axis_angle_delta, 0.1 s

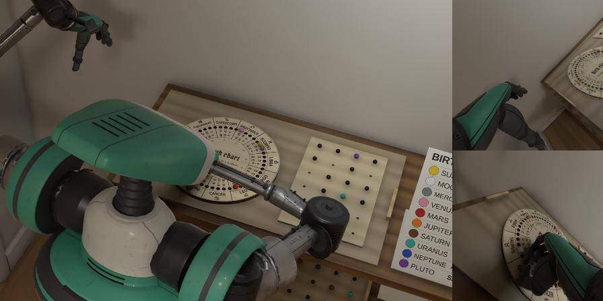R 434 102 21, 0 1 -100, 94 33 0, 11, tips 18 28 107, 17 66 108, 6 44 73, -10 40 64, -21 39 58. L 431 397 286, 0 1 -100, -100 0 0, 96, tips 15 12 123, 21 -106 124, 4 -106 125, -13 -107 122, -28 -104 102. Base. Camera -614 -561 1414, 61 33 -72, 53 -85 5

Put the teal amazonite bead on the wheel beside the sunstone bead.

right position: 0.2 -0.4 1.3; gripper: 1.2; thumb: 0.0 0.1 0.0; index: 0.0 0.0 0.0; middle: 0.0 0.0 0.0; ring: 0.0 0.0 0.1; little: 0.0 0.0 0.1
left position: 0.0 0.0 0.0
base: 0.0 0.0 0.0
